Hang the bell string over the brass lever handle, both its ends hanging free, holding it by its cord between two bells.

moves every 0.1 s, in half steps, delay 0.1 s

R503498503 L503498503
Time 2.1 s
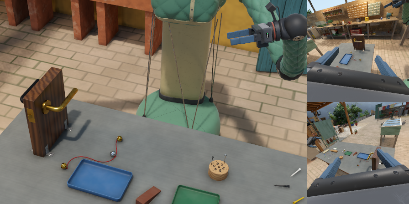C540 R432691665524522405403496475110e353753794 L568711585402522498506537593110e654791665

L497502501503498499500
L488512498505494498491
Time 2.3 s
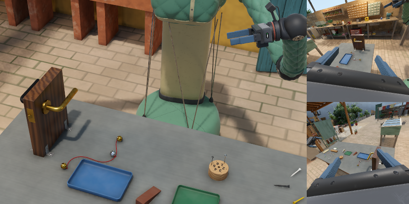C540 R432691665523522405403496475110e353753794 L568711585402522498506537593110e654791665

L472526495509486493500
L455542493515480489494
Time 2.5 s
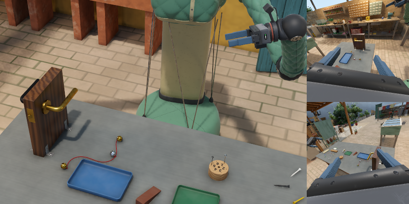C540 R432691665523522405403496475110e353753794 L566713584403523495504534594101e654792665

L443552491518476486500
L438558489521472485493
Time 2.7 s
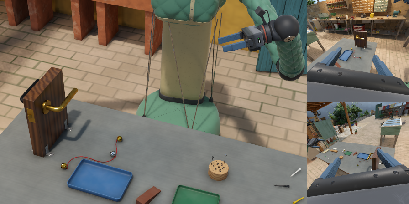C540 R432690665523522405403496475110e353753794 L560718583405529489498528596095e655792666

L438556489521472485500e482506495
L439558487521472485494
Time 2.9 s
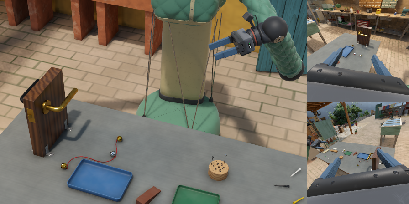C540 R432691665523522405403496475110e353753794 L553724582408535482489521597088e655793666

L436560488521472485500
L438558489521472485493
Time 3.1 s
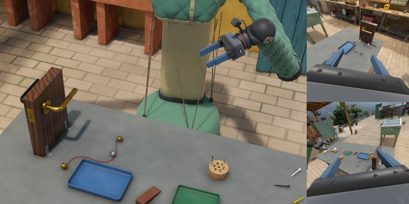C540 R432691665523522405403496475110e353753794 L547731580412542476481515597082e653793666

L440558490521472485500
L440558490522472483494e455498483
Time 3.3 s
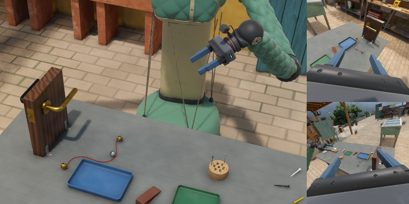C540 R432691665523522405403496475110e353753794 L540737579417549471472508596075e651793665

L440558490522472483500
L438560489521472485493
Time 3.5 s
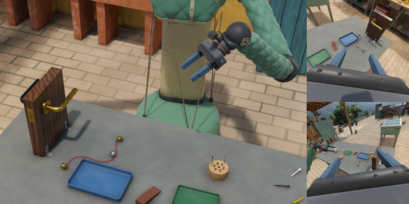C540 R432691665523522405403496475110e353753794 L533744578424556467463503593069e647793663

L440562488521472485500
R503496503 L440562490521472485494
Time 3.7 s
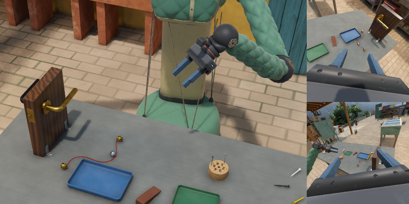C540 R432691665523522405403496475110e353753794 L526751576430563465453498588062e643792661

L442558490521472485500
L440560490522470483493
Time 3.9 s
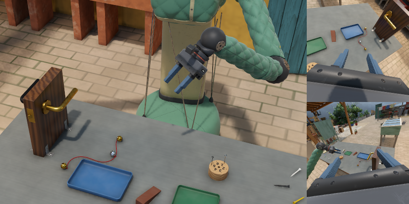C540 R432691665523522405403496475110e353753794 L520757575438569463445494583056e637792659

L440562490522470483500e418494479
L440562490521472485494e413496481
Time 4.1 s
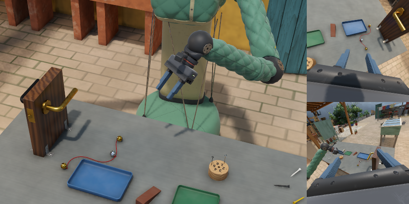C540 R432690665523522405403496475110e353753794 L513764574446576463436492576049e631791657

L444562489521474485500
L444560489521472485493
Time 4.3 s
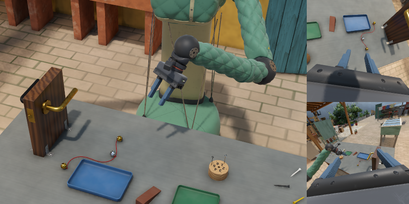C540 R432691665523522405403496475110e353753793 L507771572454581464428490569043e622791656

L443562491521472485500
L445564492521472485494
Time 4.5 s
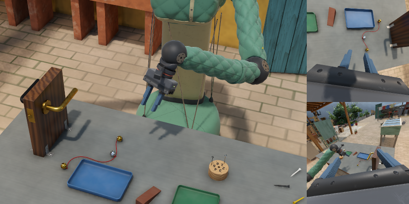C540 R432691665523522405403496475110e353753793 L501778571463587467421489560036e615789654

R503496503 L448564491521472485500
L446566490521472485500
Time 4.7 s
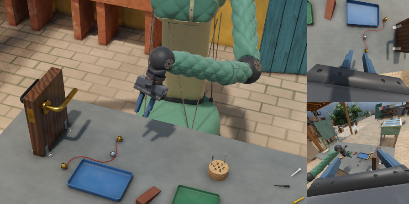C540 R432691665523522405403496475110e353753793 L495785570471591470415489551030e607788653

L447566492521472485500e395482500
L451568494521472485500e405468496
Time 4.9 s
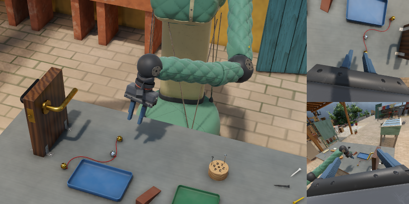C540 R432691665523522405403496475110e353753793 L489792568479595475409490541030e598786653

L453568495521472485500e410456493
L457570490521472485500e402454499
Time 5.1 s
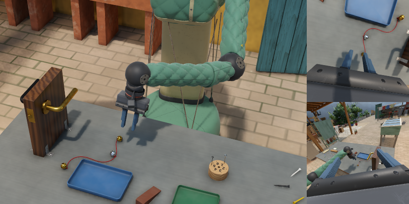C540 R432691665523522405403496475110e353752793 L483800568487597481405493531030e589784653

L460568493518476486500
L467560496513482488500
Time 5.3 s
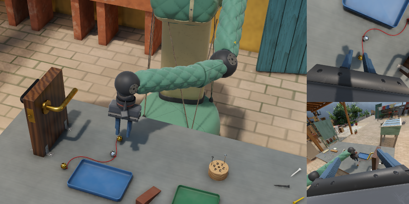C540 R432691665523522405403496475110e353753793 L478808566494599488402497521030e580780652

L477544498509488493500
L487530499
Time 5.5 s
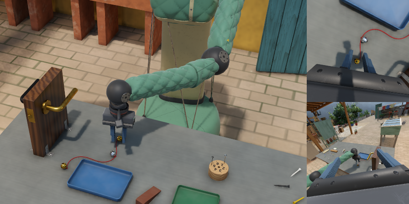C540 R432691665523522405403497475110e353752793 L475814566499600493401500515030e572777653

L495516502
L501506503
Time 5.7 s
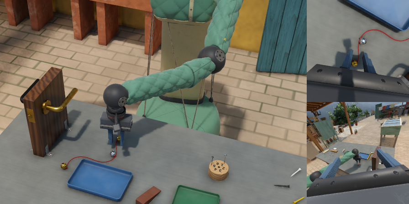C540 R432691665523522405403497475110e353752793 L474817566499600494401500514030e568776654

hold
hold
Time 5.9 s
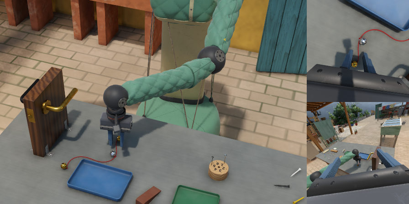C540 R432690665523522405403496475110e353752793 L474818566499600494401500514030e568777654

hold
L502496501
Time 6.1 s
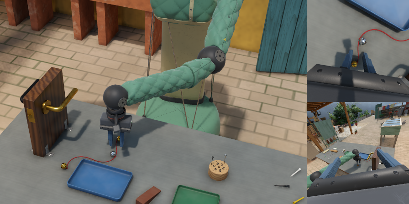C540 R432691665523522405403496475110e353752793 L473818566499600494401500514030e568777654

L504494501
L505492504
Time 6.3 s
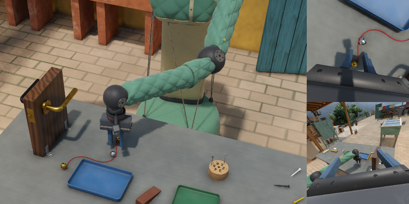C540 R432691665523522405403496475110e353752793 L473818566499600494401500514030e568777654

hold
hold
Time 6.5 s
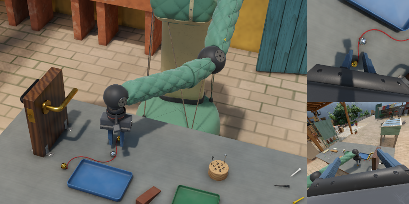C540 R432691665523522405403496475110e353752793 L474817566499600494401500514030e568777654

hold
L501498503
L501502503
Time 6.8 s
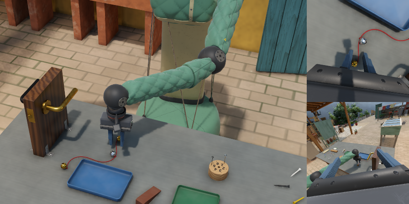C540 R432691665524522405403496475110e353752793 L474817566499600494401500514030e568777654

L500506504
L500508504
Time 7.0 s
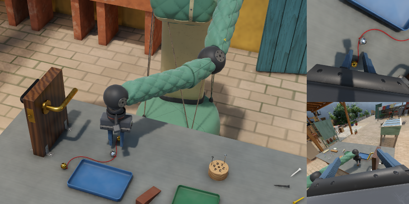C540 R432691665524522405403496475110e353752793 L474818566499600494401500514030e568777654

L500508504
L501508503
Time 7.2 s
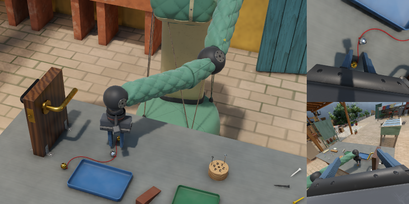C540 R432691665523522405403496475110e353752793 L473819566499600494401500514030e568777654

L501506503
L501506503
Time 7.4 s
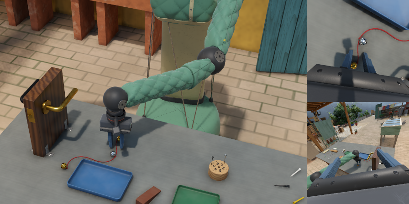C540 R432691665523522405403496475110e353752793 L473821566499600494401500514030e568778655

L501506503
L501506503
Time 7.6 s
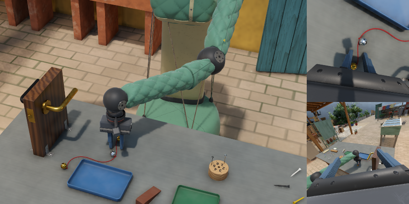C540 R432691665523522405403496475110e353752793 L473822566499600494401500514030e568778655

L501504503
L501506503
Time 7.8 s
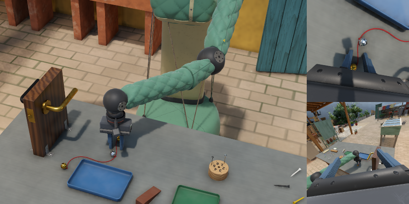C540 R432691665523522405403496475110e353752793 L473823566499600494401500514030e568778655

L503506503
L503496503
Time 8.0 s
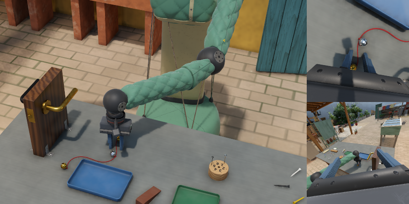C540 R432690665523522405403496475110e353752793 L473823566499600493401500514030e568779655

hold
hold
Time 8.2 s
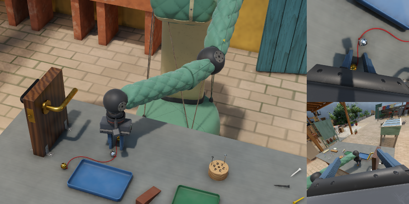C540 R432691665523522405403496475110e353752793 L473823566499600493401500514030e568779655

hold
hold
hold
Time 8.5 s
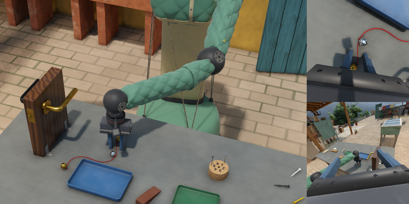C540 R432691665523522405403496475110e353752793 L473823566499600494401500514030e568779655

L501498503
L502500501497498501470
hold
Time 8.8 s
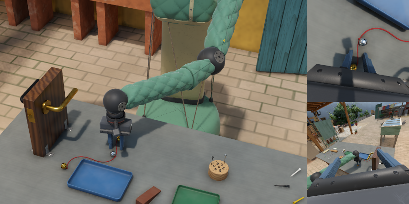C540 R432691665523522405403496475110e353752793 L473823566499600494401500514030e568779655

L504500501500500500500
hold
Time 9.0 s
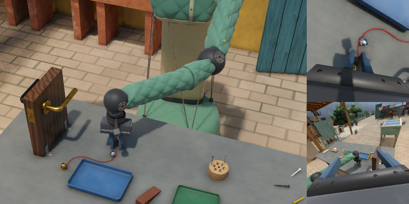C540 R432690665524522405403496475110e353752793 L473823566499600492401500513009e568779655

hold
hold
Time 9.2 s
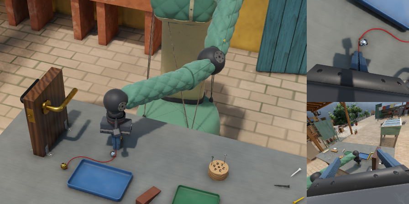C540 R432691665523522405403496475110e353752793 L473823566499600493401500513001e568779655

L501500503
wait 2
L501488503
L499474504499502502500
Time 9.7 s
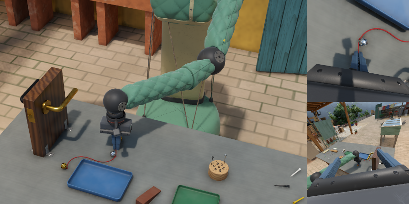C540 R432691665523522405403496475110e353753793 L473823566499600493401500513001e568779655

L491446501494508504500
L483422500488514508500
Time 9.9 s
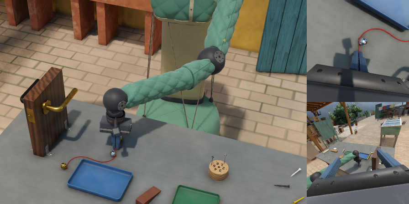C540 R432691665523522405403497475110e353753793 L473821566499600493401500514001e568778655

L473404498485520511500
L463402496485524511500
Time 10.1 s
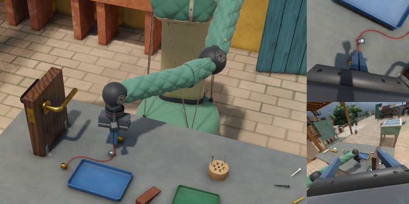C540 R432691665524522405403497475110e353752793 L471814566496599489402498519001e570776653

L450398496482526512500e468458494
L446402496482526512500e463458496
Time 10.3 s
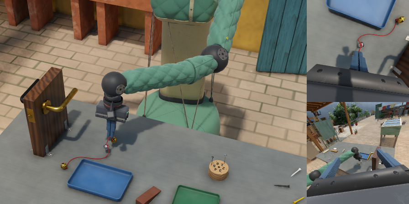C540 R432690665523522405403496475110e353752793 L467804565491598484404495527001e570773652

L444404495482526512500e460456497
L443404493482526512500
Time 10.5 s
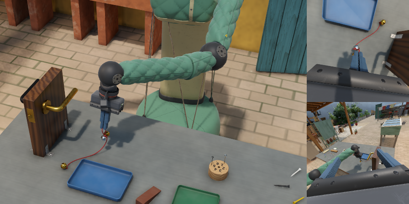C540 R432691665523522405403496475110e353752793 L461794565485597479407493537001e568769651

L438402493482526514500
L438406493482526512500
